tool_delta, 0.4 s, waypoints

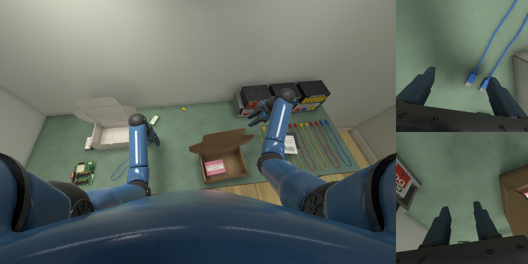R 297 720 454, -40 92 1, -4 0 -100, 40. L -279 815 371, 0 100 0, -93 0 36, 90. Base. Head 0 62. Camera 880, 0 88 47, 100 0 0

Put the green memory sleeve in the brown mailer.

R501501499500500500500 L500499499500500500500 B538551470
